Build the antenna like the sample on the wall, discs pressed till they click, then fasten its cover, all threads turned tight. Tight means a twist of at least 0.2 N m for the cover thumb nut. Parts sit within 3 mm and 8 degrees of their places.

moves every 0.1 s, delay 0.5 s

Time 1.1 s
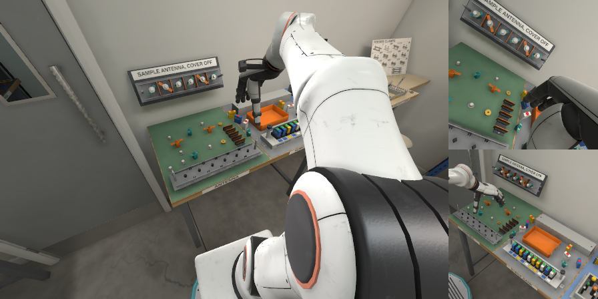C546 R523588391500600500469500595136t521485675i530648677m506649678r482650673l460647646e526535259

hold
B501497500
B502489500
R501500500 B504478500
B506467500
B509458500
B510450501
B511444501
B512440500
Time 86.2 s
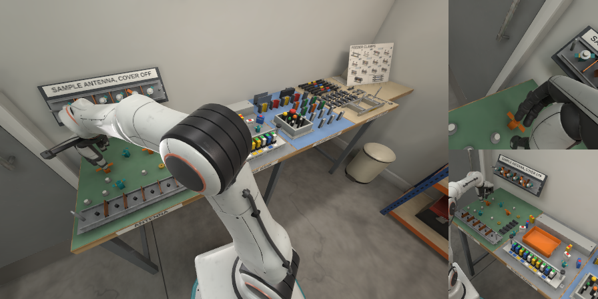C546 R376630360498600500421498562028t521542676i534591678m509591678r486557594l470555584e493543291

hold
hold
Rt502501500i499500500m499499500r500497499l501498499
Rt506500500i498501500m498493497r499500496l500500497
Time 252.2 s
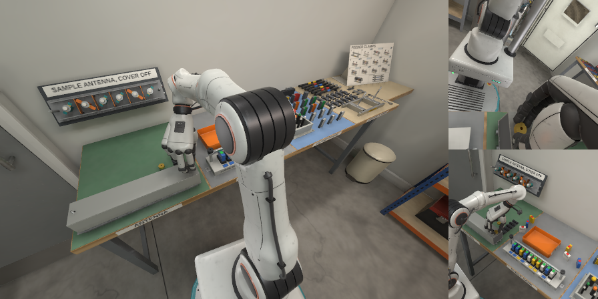C546 R468628357501600498490498401017t520549676i534585678m509589678r486561579l469560572e511541302

Rt500498500i500502500m500503500
Rt500497500i500503500m500503500
Rt501493500i500507500m500506500r500498503l500499502
Rm500503500r500497509l501497507
Rt502496500i500504500m500501500r500499507l501498505
Rm500498500r500499504l501498507
Rr500500503l501499506
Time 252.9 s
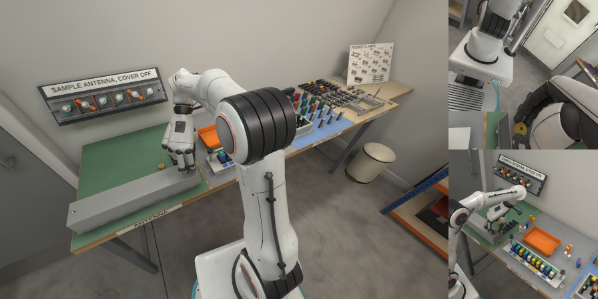C546 R468628357501600498490498401022t519546676i534587678m509591678r486561579l469560572e511541302

R501499499l501499505
R501498499500491500500r500500503
R500497499500471500500r500500503
R499497500500456500500r500500503l500500501
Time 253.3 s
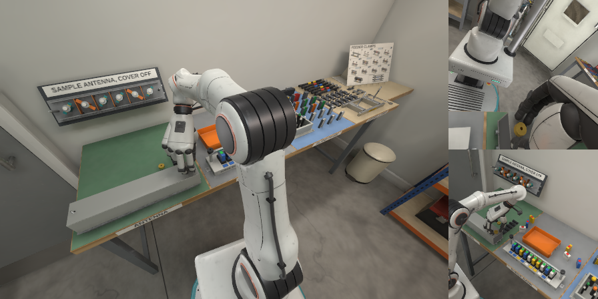C546 R468628357500600498490498401033t520540676i534593678m509595678r486558587l469557578e511541302

R498497499500450499500
R499496499500450499500r500499502
R500496499500448499500
R501497499501449499500
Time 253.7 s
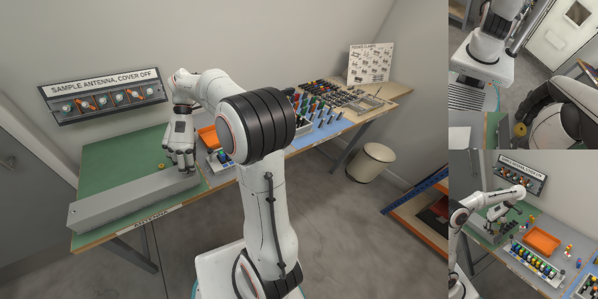C546 R468628356500600498496498400033t521540676i534594678m509594678r486558590l470556584e510541302

R500497498501449499500
R500498498501448498500
R501498499501448499500
R501498499501449499500
